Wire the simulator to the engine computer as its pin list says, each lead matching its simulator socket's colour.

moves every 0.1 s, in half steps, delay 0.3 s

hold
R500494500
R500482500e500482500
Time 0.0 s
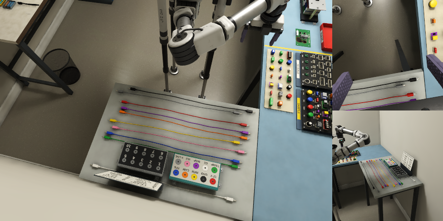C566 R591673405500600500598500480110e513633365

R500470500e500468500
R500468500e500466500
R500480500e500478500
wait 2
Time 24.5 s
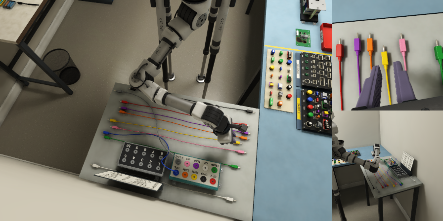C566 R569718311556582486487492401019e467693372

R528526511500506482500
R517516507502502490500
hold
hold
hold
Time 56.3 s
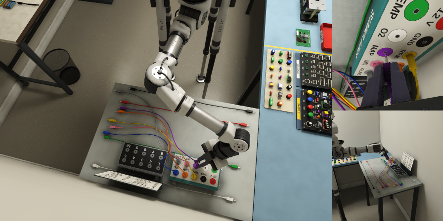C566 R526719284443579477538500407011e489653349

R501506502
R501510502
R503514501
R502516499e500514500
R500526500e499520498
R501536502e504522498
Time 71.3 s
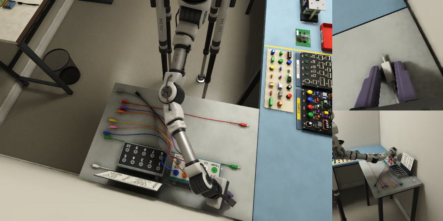C566 R560734249561575476463500407022e500685350

hold
hold
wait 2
R499496503501498506500
R498484505501496511500
R494466510501492520500
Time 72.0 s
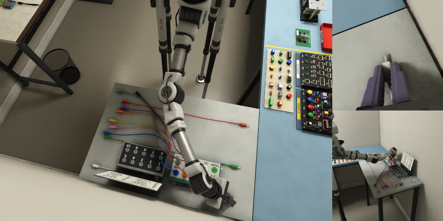C566 R560734248561575475463500407011e500685350

R488454517501488529500
R483452524499486538500
R479458533499484543500
R476462541499482547500
R475464544501480551500
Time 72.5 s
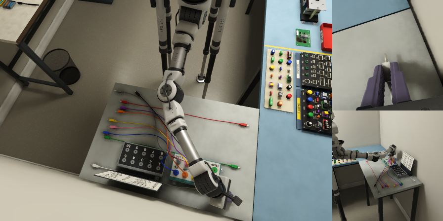C566 R559728251551583479469495405011e499679348

R476466546499480552500
R476468546499482552500
R475476544501482551500
R477484543502480553500
R478496545501480551500
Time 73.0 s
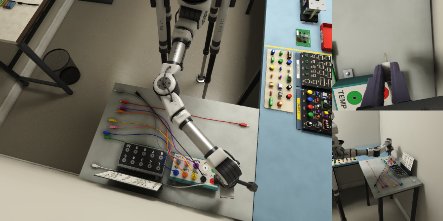C566 R553718261514598483489485402011e496665346

R478504545499482552500
R478508545499482552500
R479508542499482552500e522486495
R477508539500482549500e521492494
R475510531501482547500e526482494
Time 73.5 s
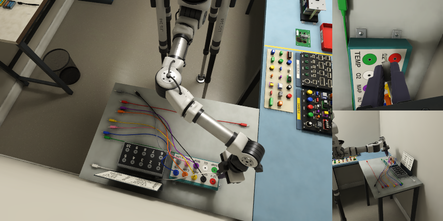C566 R546715274471594482514485402011e499654345

R469508514500484540500e529468495
R465510502500488531500e521480496
R470506493499494521500e509488500
R479504493500496513500e506498499
hold
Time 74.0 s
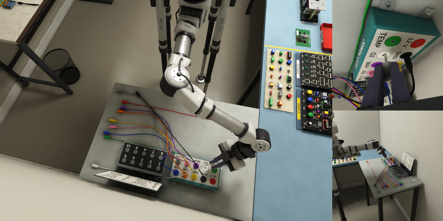C566 R540718282437573474534496406011e505649344

R497500499
hold
hold
R500506500
R502510499
R503510501
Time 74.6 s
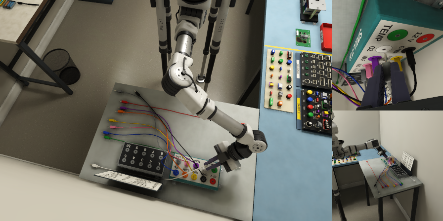C566 R535719281430566472538500407011e506648344

R503510501
R500510500
R500508500
hold
hold
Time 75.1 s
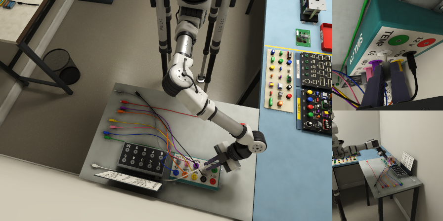C566 R535721281430566472538500407011e507649343

R500512500
R500524500
R500534500
R500536500
R500536500
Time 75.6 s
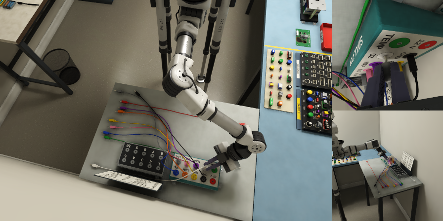C566 R535722281430565472538500407011e507650343

R500524500
R500512500
R500500500
R500498500
R500496500
